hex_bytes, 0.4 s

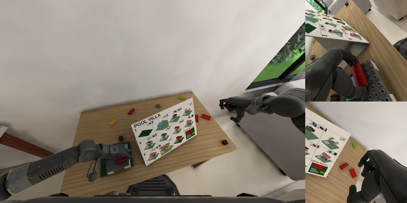R 369 418 302, -1 100 0, -26 -1 97, 32, tips 15 14 108, 15 80 110, 6 43 74, -10 40 66, -21 39 59. L -177 656 162, 0 100 0, -95 0 -31, 58, tips 15 -10 124, 24 -83 125, 6 -83 125, -10 -43 56, -22 -42 51. Base. Head 0 47. Camera 728, 0 73 68, 100 0 0

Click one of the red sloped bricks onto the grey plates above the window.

800800800800800800A948008008008008008008008008008008008008008008007F98017F48008008005EB7F392582580E75F80C80176A817800800800800800800800800800800800
